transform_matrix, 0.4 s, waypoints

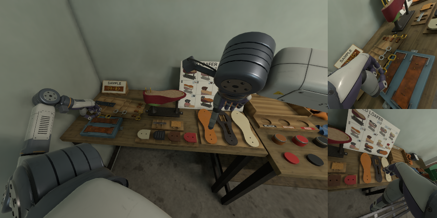R 443 83 263, 0 0 -100, 100 0 0, 96, tips 15 -12 123, 21 106 124, 4 106 125, -13 107 122, -28 104 102. L 254 639 58, 10 -9 -99, -99 3 -10, 0, tips 17 -39 106, 19 -52 109, 7 -45 64, -10 -43 57, -22 -42 52. Base. Head 38 42. Camera 116 51 532, 59 46 -66, 61 -79 0
right matrix: -0.001 1.000 -0.001 0.443 1.000 0.001 0.001 0.083 0.001 -0.001 -1.000 0.263; gripper: 0.096; thumb: 0.015 -0.012 0.123; index: 0.021 0.106 0.124; middle: 0.004 0.106 0.125; ring: -0.013 0.107 0.122; little: -0.028 0.104 0.102
left matrix: -0.035 -0.994 0.102 0.254 -0.996 0.026 -0.086 0.639 0.083 -0.104 -0.991 0.058; gripper: 0.000; thumb: 0.017 -0.039 0.106; index: 0.019 -0.052 0.109; middle: 0.007 -0.045 0.064; ring: -0.010 -0.043 0.057; little: -0.022 -0.042 0.052
base: 0.000 0.000 0.000
head: 0.662 0.725

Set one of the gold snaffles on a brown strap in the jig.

right matrix: -0.001 1.000 -0.001 0.443 1.000 0.001 0.000 0.083 0.000 -0.001 -1.000 0.263
left matrix: -0.037 -0.995 0.097 0.253 -0.996 0.028 -0.088 0.640 0.085 -0.100 -0.991 0.050; thumb: 0.018 -0.044 0.104; index: 0.020 -0.045 0.104; middle: 0.006 -0.045 0.064; ring: -0.010 -0.042 0.058
